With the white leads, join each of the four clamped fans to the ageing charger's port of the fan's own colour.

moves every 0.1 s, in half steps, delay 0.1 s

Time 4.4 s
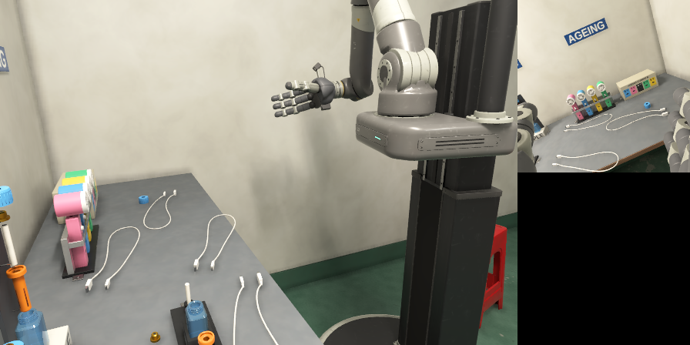C516 R522524557403507475481543588152t500408676i530590678m500590678r470590678e586426541

hold
Ri500503499r500503499
Ri500513494r500513494
Ri500520490r500520490
Ri500528483r500528483
Ri500522485r500522485
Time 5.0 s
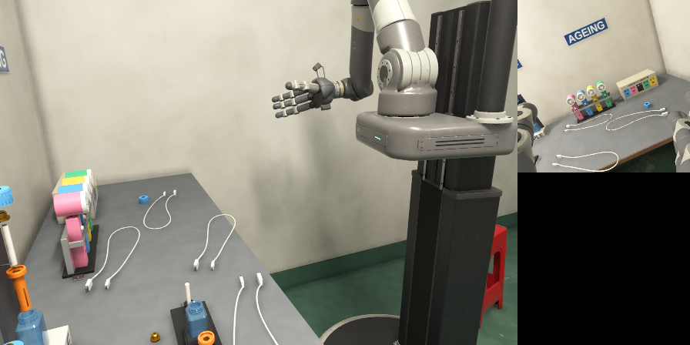C516 R522524557403507475481543588152t500408676i530611668m500590678r470611668e586426541

Ri500512491r500512491
Ri500506495r500506495
Ri500503497r500503497
Rt500501500m500499500
R494500499t500509500m500491500
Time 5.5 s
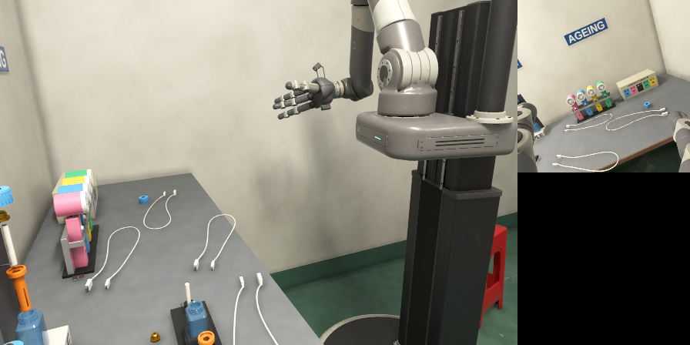C516 R522524557403507475481543588152t500407676i530623659m500590678r470623659e586426541

R487500499t500512500m500488500
R487500499t500511499m500489499
Rt500509499m500490499
Rt500507500m500489500
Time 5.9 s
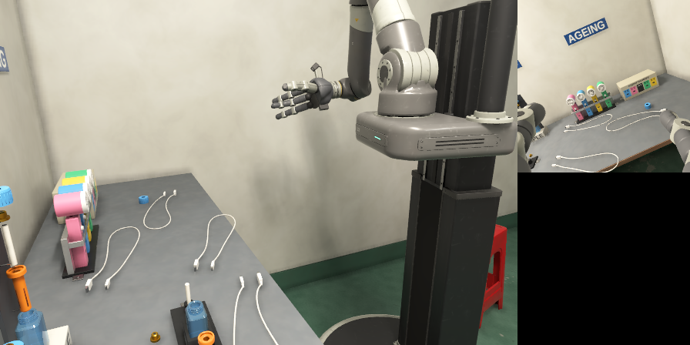C516 R520524557403507475480543588134t500420676i530621660m500577678r470621660e584426540

Rt500507500m500488500
Rt500507500m500488500
Rt500507500m500488500
Rt500508500m500488500
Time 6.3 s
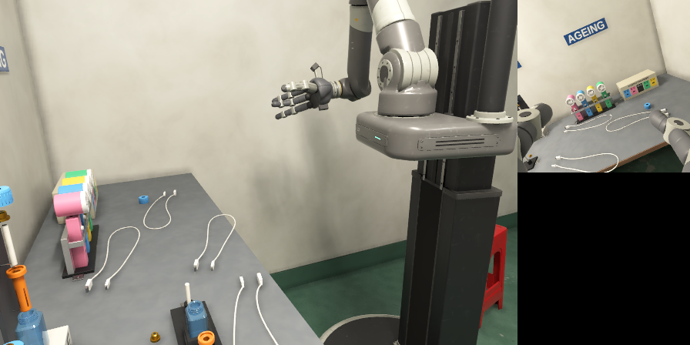C516 R520524557403507475481543588111t500428676i530621660m500562678r470621660e584426540

Rt500508500m500488500 B500500496
Rt500509500m500488498 B500500489
Rt500509499m500488492 B500500481
Rt500510500m500488487 B500500473
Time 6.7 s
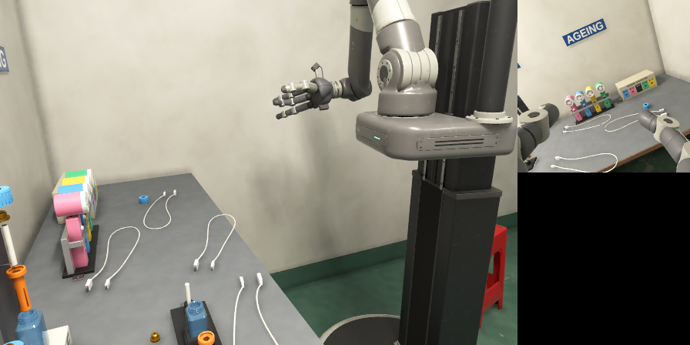C516 R521524559403507477482543588088t500436676i530621660m500548677r470621660e586426541

Rt500510500m500488485 B500500465
Rt500510500m500489490 B500500458
R503500501t500509498m500489495 B500500452
Rt500511491m500491498 B500500445
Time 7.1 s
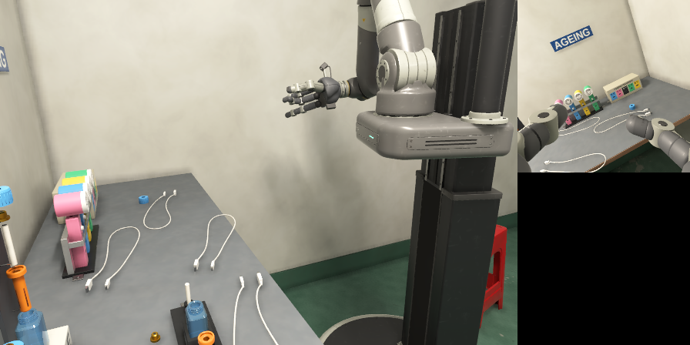C516 R530524568401507488493543590061t500447676i530621660m500532661r470621660e593426544

Rt500512486m500487499 B500500439
Rt500512484m500487499 B500500434
Rt500511489m500489500 B500500430
Rt500509494m500495500 B500500426
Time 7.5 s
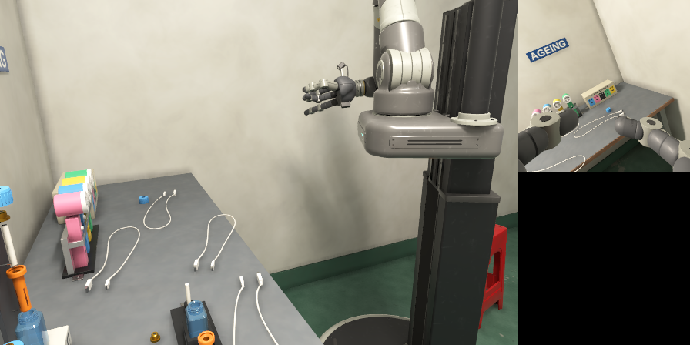C516 R547524582401507508510543590031t500463661i530621660m500518660r470621660e605426546

Rt500507498m500497500 B500500423
R501500502t500506500 B500500421
Rt500505501 B500500420
Rt500512501 B500500419
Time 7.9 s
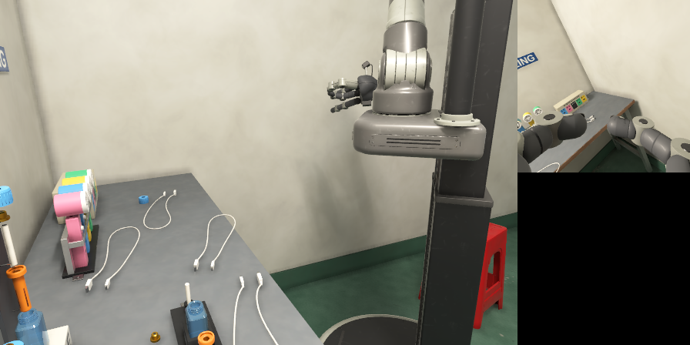C516 R572524595405507531531543585019t500471657i530621660m500514660r470621660e619426546

Rt500503500m500497499 B500500419
Rt500508497i500501499m500488494r500501499 B500500420
Rt500505500i500504497m500500501r500504497 B500500422
Rm500503502 B500500425
